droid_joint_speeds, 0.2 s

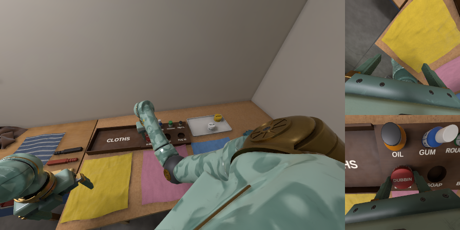R joints 35 -12 14 85 107 141 136, 508 -240 49, 1 -1 -100, -42 -91 0, 57. L joints 83 36 -93 111 108 -102 107, 417 131 135, 0 0 -100, -1 -100 0, 110. Torso joints 359. Base. Head -43 43. Camera 119 -57 601, 54 -50 -68, -68 -73 0

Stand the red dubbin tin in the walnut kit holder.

[-0.01, -0.01, 0.03, -0.05, 0.09, -0.14, 0.09, 0.53, 0.00, 0.00, 0.00, 0.00, 0.00, 0.00, 0.00, 0.00, 0.000, 0.000, 0.000, 0.00, 0.00, 0.00]
